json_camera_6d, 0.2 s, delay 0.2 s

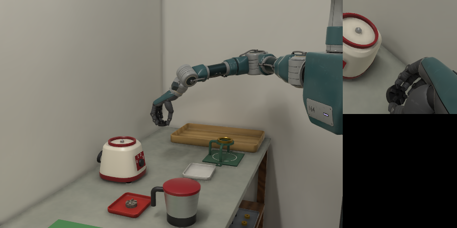R -37 33 1519, 2 97 24, -95 -6 32, 30, tips 15 25 124, 21 70 125, 4 69 125, -13 64 122, -28 66 110. Base. Camera 579, 0 -97 -23
{"arm": {"position": [-0.037, 0.033, 1.519], "rotation": [-0.322, 0.234, -0.917, -0.946, -0.058, 0.318], "gripper": 0.030, "thumb": [0.015, 0.025, 0.124], "index": [0.021, 0.070, 0.125], "middle": [0.004, 0.069, 0.125], "ring": [-0.013, 0.064, 0.122], "little": [-0.028, 0.066, 0.110]}, "base": [0.000, 0.000, 0.000]}

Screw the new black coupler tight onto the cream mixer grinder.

{"arm": {"position": [-0.071, 0.029, 1.540], "rotation": [-0.050, 0.236, -0.971, -0.999, 0.000, 0.051], "gripper": 0.015, "thumb": [0.016, 0.045, 0.119], "index": [0.020, 0.057, 0.122], "middle": [0.005, 0.062, 0.123], "ring": [-0.013, 0.064, 0.122], "little": [-0.028, 0.066, 0.110]}, "base": [0.000, 0.000, 0.000]}
